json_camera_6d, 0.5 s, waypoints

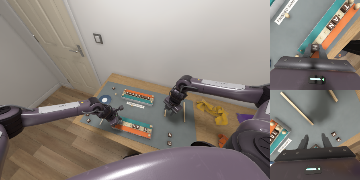R 248 156 689, 0 64 77, 55 64 -54, 47. L -110 230 705, 35 51 78, 30 73 -61, 25. Base. Head -14 50. Camera 1576, 0 -64 -77
{"right": {"position": [0.248, 0.156, 0.689], "rotation": [0.833, -0.427, 0.351, 0.553, 0.638, -0.536], "gripper": 0.047}, "left": {"position": [-0.110, 0.230, 0.705], "rotation": [0.887, -0.449, -0.102, 0.299, 0.730, -0.614], "gripper": 0.025}, "base": [0.000, 0.000, 0.000], "head": [-0.250, 0.873]}

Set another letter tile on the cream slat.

{"right": {"position": [0.248, 0.156, 0.689], "rotation": [0.834, -0.427, 0.351, 0.552, 0.639, -0.536], "gripper": 0.047}, "left": {"position": [0.031, 0.260, 0.679], "rotation": [0.870, -0.138, -0.473, -0.224, 0.746, -0.628], "gripper": 0.000}, "base": [0.000, 0.000, 0.000], "head": [-0.250, 0.873]}
